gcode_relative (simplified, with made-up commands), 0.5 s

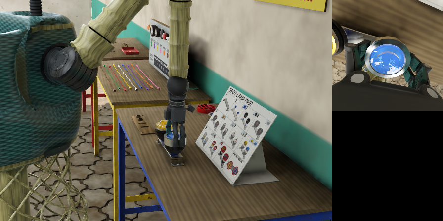R 458 -329 90, 0 1 -100, -45 -89 0, 90. Base. Camera -685 -1515 751, 64 70 -31, 74 -67 3

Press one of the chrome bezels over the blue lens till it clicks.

G91 G1 X-0.2 Y0.5 Z-3.0 A0.0 B0.0 C0.0 S78.6
